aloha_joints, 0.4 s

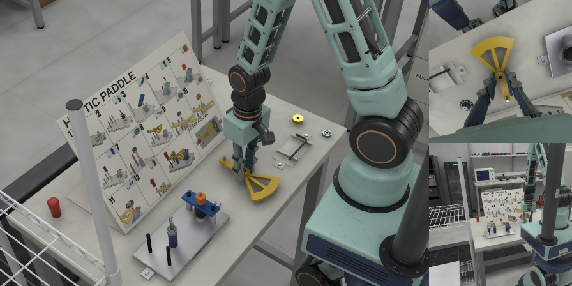R joints 1 25 -6 141 10 15 -4, 332 -36 36, 0 0 -100, 22 98 0, 25. Torso joints 378. Base. Camera -88 796 1008, 38 -62 -69, -86 -52 0
[0.015, 0.432, -0.111, 2.453, 0.177, 0.264, -0.068, 0.18, 0.378, 0.000, 0.000, 0.000]

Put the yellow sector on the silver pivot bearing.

[-0.096, 0.265, -0.049, 2.435, 0.029, 0.440, -0.198, 0.00, 0.378, 0.000, 0.000, 0.000]
